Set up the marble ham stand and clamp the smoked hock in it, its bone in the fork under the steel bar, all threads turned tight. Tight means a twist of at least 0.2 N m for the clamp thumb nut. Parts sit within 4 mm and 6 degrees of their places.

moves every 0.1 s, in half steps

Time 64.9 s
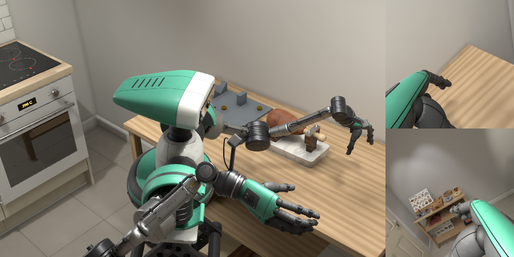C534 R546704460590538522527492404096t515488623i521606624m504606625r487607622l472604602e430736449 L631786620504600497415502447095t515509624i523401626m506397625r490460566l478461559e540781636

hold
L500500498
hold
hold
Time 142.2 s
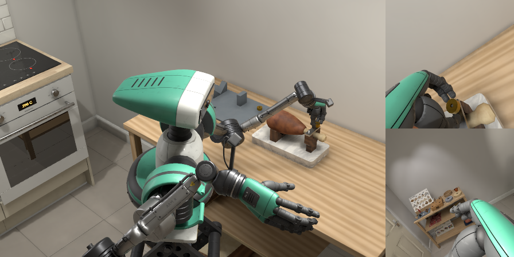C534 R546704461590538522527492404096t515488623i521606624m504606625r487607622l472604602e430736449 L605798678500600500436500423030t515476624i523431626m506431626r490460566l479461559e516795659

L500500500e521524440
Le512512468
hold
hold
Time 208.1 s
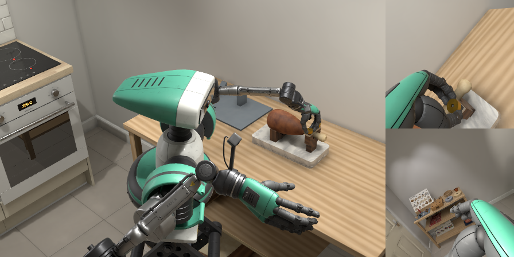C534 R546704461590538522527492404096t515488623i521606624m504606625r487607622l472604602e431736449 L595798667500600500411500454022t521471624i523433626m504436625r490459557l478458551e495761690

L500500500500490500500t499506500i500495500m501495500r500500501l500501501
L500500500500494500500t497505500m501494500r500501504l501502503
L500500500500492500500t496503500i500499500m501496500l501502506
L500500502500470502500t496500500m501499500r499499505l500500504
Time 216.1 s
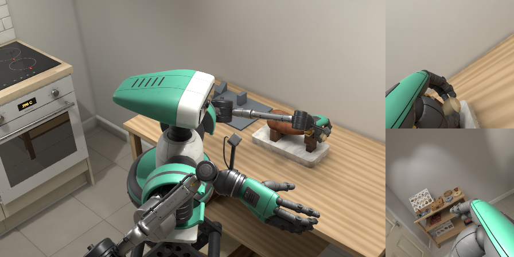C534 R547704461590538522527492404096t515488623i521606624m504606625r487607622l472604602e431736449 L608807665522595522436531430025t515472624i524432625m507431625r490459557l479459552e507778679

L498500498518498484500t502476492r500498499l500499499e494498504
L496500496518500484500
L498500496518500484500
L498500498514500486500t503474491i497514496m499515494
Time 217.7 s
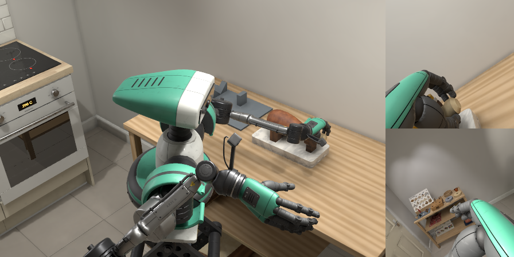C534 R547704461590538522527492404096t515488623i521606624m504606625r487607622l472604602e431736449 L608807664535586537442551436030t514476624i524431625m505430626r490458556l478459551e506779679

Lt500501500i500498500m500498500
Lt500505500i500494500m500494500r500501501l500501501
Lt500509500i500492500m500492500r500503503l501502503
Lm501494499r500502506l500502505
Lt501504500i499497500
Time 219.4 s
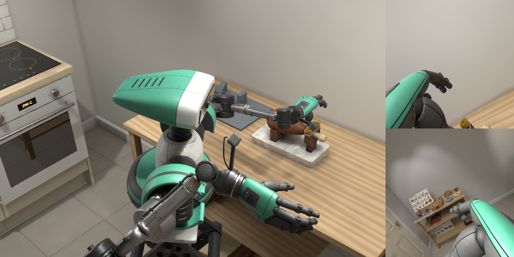C534 R546704460590538522527492404096t515488623i521606624m504606625r487607622l472604602e431736449 L598772654543577546447563443078t515500624i524407625m506407625r490460566l479461560e510773680

hold
L500498500500500500500
hold
hold
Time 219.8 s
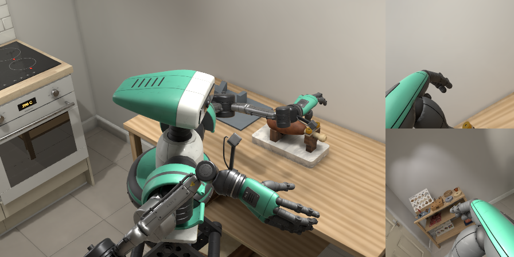C534 R546704461590538522527492404096t515488623i521606624m504606625r487607622l472604602e431736449 L598771654544577547448564444078t515500624i524407625m506407625r490460566l479461560e510772680

hold
hold
hold
hold
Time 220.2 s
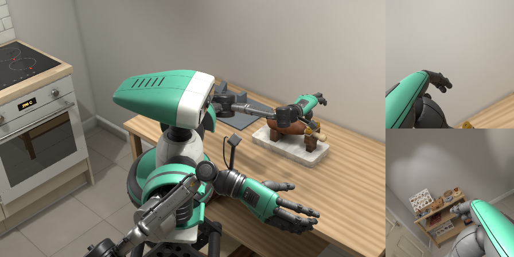C534 R546704461590538522527492404096t515488623i521606624m504606625r487607622l472604602e431736449 L598771654544577547448564444078t515500624i524407625m506407625r490460566l479461560e510772680

done
